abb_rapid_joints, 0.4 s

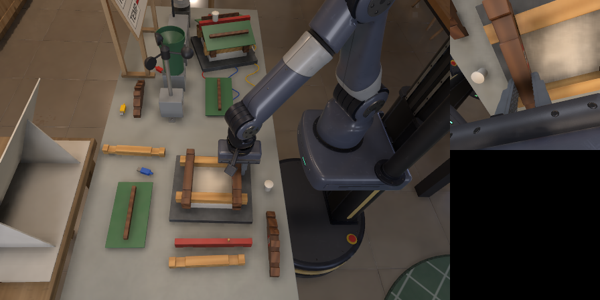R joints -23 32 105 0 44 -65, 399 149 93, -2 0 -100, 100 -4 -2, 23. Torso joints 463. Base. Camera 485 591 839, -6 -57 -82, -100 3 5
MoveAbsJ [-23.4,31.9,105.2,0.4,43.8,-64.8], vmax, fine, tool0;
g_MoveTo 23.4;
Set_torso [463.1];
Set_base [0.0,0.0,0.0];

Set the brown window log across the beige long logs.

MoveAbsJ [-23.5,33.7,105.7,0.4,41.5,-64.8], vmax, fine, tool0;
g_MoveTo 0.4;
Set_base [-0.1,0.0,0.0];
